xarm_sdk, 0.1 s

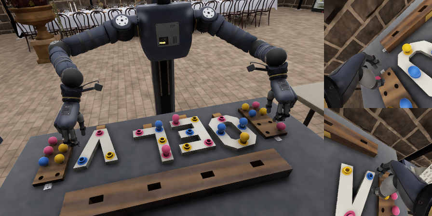R 550 -447 105, 0 0 -100, 95 -31 0, 39, tips 14 20 124, 24 74 126, 6 74 125, -10 40 66, -21 39 59. L 612 309 105, 0 0 -100, -99 11 0, 39, tips 15 -20 124, 24 -74 126, 7 -74 125, -10 -40 66, -22 -39 60. Base. Camera 1083 -210 553, -81 13 -57, 19 98 -6
right.set_servo_cartesian([550.4, -446.8, 104.7, -179.9, -0.2, 72.1])
right.set_gripper_position(346)
right.move_thumb(14.5, 19.9, 124.3)
right.move_index(23.8, 74.2, 125.6)
right.move_middle(5.9, 73.6, 124.7)
right.move_ring(-9.7, 40.0, 66.1)
right.move_little(-20.9, 38.9, 59.3)
left.set_servo_cartesian([611.8, 308.8, 105.0, -179.9, 0.0, -96.3])
left.set_gripper_position(347)
left.move_thumb(15.2, -19.8, 124.4)
left.move_index(23.6, -74.0, 125.5)
left.move_middle(6.6, -74.1, 125.4)
left.move_ring(-10.2, -39.8, 66.1)
left.move_little(-21.7, -38.6, 59.7)
base.move(0.0, 0.0, 0.0)

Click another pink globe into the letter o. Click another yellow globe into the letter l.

right.set_servo_cartesian([560.9, -495.5, 101.5, -180.3, 0.2, 68.6])
right.move_thumb(14.6, 20.5, 124.3)
right.move_index(24.2, 74.1, 125.6)
right.move_middle(5.8, 73.7, 124.7)
right.move_ring(-9.7, 39.9, 66.3)
right.move_little(-20.8, 38.7, 59.6)
left.set_servo_cartesian([616.3, 338.8, 101.4, -179.9, 0.0, -94.0])
left.set_gripper_position(349)
left.move_thumb(14.4, -20.4, 124.4)
left.move_index(24.1, -74.0, 125.5)
left.move_middle(6.2, -73.8, 125.3)
left.move_ring(-10.3, -40.0, 65.5)
left.move_little(-21.4, -38.6, 59.7)
base.move(-0.1, 0.0, 0.0)
